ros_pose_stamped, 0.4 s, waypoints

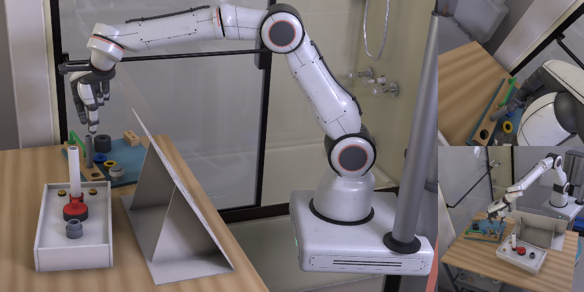R 749 -133 215, -2 -3 -100, 52 -85 1, 24, tips 22 34 177, 22 98 178, 9 61 105, -14 57 94, -30 55 84. Base. Camera 402 1439 886, -1 -91 -42, -100 -1 4
pose: {position: {x: 0.7492, y: -0.1333, z: 0.2150}, orientation: {x: 0.962, y: 0.271, z: -0.011, w: 0.010}}
gripper: {position: 0.0244}
thumb: {thumb_x: 0.0217, thumb_y: 0.0342, thumb_z: 0.1768}
index: {index_x: 0.0216, index_y: 0.0984, index_z: 0.1781}
middle: {middle_x: 0.0091, middle_y: 0.0613, middle_z: 0.1050}
ring: {ring_x: -0.0143, ring_y: 0.0568, ring_z: 0.0937}
little: {little_x: -0.0305, little_y: 0.0551, little_z: 0.0842}
base: {forward: 0.0000, left: 0.0000, turn_left: 0.000}

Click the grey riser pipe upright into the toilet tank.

pose: {position: {x: 0.7663, y: -0.2047, z: 0.1692}, orientation: {x: 0.927, y: 0.369, z: -0.067, w: 0.027}}
gripper: {position: 0.0243}
thumb: {thumb_x: 0.0217, thumb_y: 0.0343, thumb_z: 0.1768}
index: {index_x: 0.0213, index_y: 0.0979, index_z: 0.1782}
middle: {middle_x: 0.0090, middle_y: 0.0615, middle_z: 0.1054}
ring: {ring_x: -0.0144, ring_y: 0.0573, ring_z: 0.0932}
little: {little_x: -0.0308, little_y: 0.0559, little_z: 0.0837}
base: {forward: 0.0000, left: 0.0001, turn_left: 0.000}
